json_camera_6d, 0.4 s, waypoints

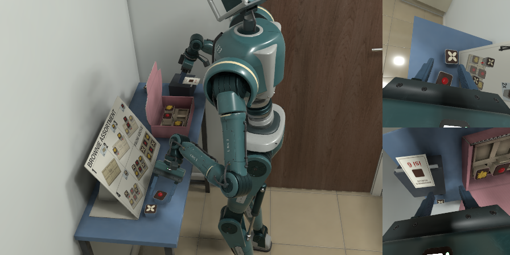R -45 -242 2148, -33 70 63, -13 63 -77, 60. L -114 252 1639, -34 94 4, -93 -34 11, 60. Base. Camera 1273, -6 -78 -62
{"right": {"position": [-0.045, -0.242, 2.148], "rotation": [0.934, 0.337, 0.118, -0.130, 0.629, -0.767], "gripper": 0.060}, "left": {"position": [-0.114, 0.252, 1.639], "rotation": [-0.113, -0.001, -0.994, -0.933, -0.344, 0.106], "gripper": 0.060}, "base": [0.000, 0.000, 0.000]}

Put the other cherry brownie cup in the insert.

{"right": {"position": [-0.045, -0.242, 2.148], "rotation": [0.930, 0.348, 0.121, -0.134, 0.626, -0.769], "gripper": 0.060}, "left": {"position": [-0.112, 0.198, 1.662], "rotation": [-0.341, -0.074, -0.937, -0.901, -0.257, 0.348], "gripper": 0.064}, "base": [0.000, 0.000, 0.000]}
